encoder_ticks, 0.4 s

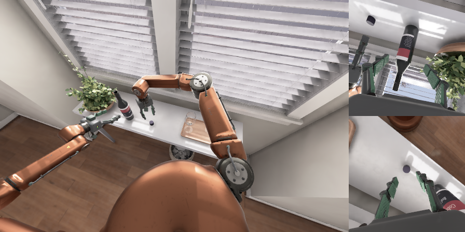R joints 99 41 -97 69 -71 75 -141, 642 -84 130, -1 0 -100, -9 100 0, 62. L joints 75 72 -87 109 63 -5 26, 726 153 187, 57 -68 -46, 76 65 -3, 112. Torso joints 374. Camera 103 -31 862, 50 -25 -83, -45 -89 0
3174,2516,942,2835,1235,2899,439,62,2899,2871,1059,3283,2761,1986,2342,112,374

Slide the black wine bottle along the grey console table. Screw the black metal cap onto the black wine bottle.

3158,2508,939,2834,1224,2880,443,62,2849,2855,1104,3267,2718,1998,2342,112,374
